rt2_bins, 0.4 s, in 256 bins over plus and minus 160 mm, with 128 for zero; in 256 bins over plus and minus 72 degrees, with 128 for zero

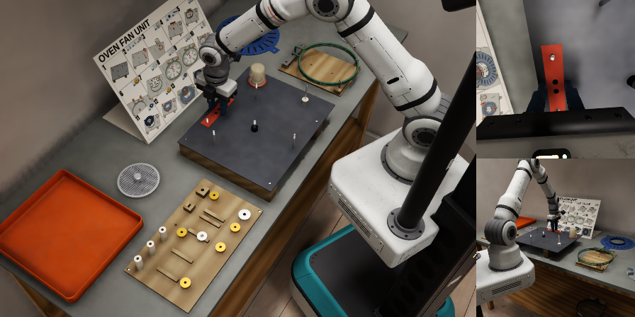R 519 336 76, 0 0 -100, -90 -43 0, 31. Base. Camera -401 826 1170, 52 -32 -79, -52 -85 0

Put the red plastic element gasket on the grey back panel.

0 128 127 136 128 128 128 162 128 128 128
